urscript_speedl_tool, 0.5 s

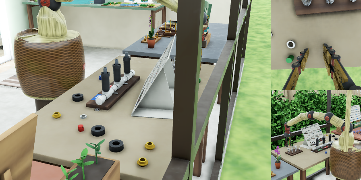R 334 586 1724, 0 100 0, 35 0 94, 42. Base. Camera 633, 0 38 92, 100 1 0

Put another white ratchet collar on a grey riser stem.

speedl(in_tool([0.004, -0.011, -0.017, 0.00, 0.00, 0.00]), a=5)
rq_move(174)
set_base([0.000, 0.000, 0.000])
